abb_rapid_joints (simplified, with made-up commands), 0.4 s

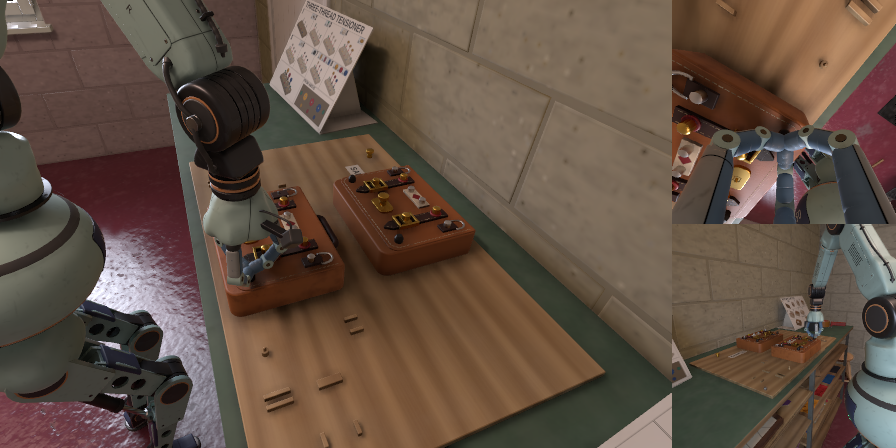R joints 61 25 114 11 38 128, 202 -394 80, 0 0 -100, -95 31 0, 0, tips 0 -5 132, 6 3 132, -5 4 132. Torso joints 278. Base. Camera 22 -775 503, 52 57 -63, 75 -66 3
MoveAbsJ [61.1,25.2,113.7,11.0,38.0,128.2], v10, fine, tool0;
g_MoveTo 0.0;
Set_thumb [0.0,-5.4,132.2];
Set_index [6.0,3.2,132.1];
Set_middle [-4.6,4.1,132.0];
Set_torso [278.2];
Set_base [0.0,0.0,0.0];

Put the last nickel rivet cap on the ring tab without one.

MoveAbsJ [61.3,24.6,113.6,10.8,38.8,128.2], v20, fine, tool0;
g_MoveTo 6.7;
Set_thumb [0.0,7.7,122.9];
Set_index [-11.7,-6.3,117.3];
Set_middle [12.2,-6.5,117.2];
Set_base [-0.1,0.0,0.0];
